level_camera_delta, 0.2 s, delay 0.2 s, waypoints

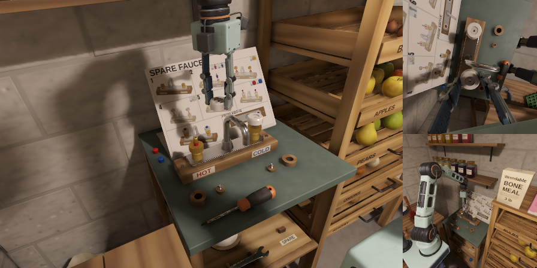R 24 249 558, 0 100 0, 80 0 -61, 47. Base. Camera 474, -4 54 84, 100 8 0

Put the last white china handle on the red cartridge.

R442548502501496501491 B500500500
